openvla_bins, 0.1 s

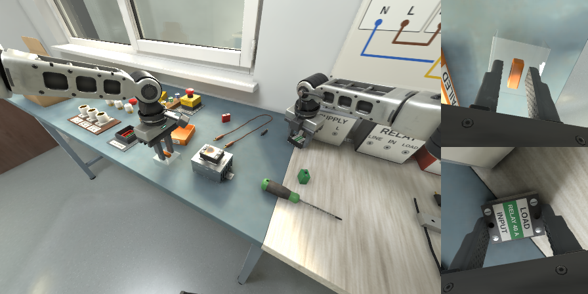R 288 -29 592, 17 64 74, 57 55 -61, 57. L -173 18 505, 0 75 67, -49 58 -65, 27. Base. Head 6 42. Camera 397, 0 -74 -67

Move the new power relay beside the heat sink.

128 128 128 128 128 128 109 128 128 128 128 128 128 62 128 128 128 128 128
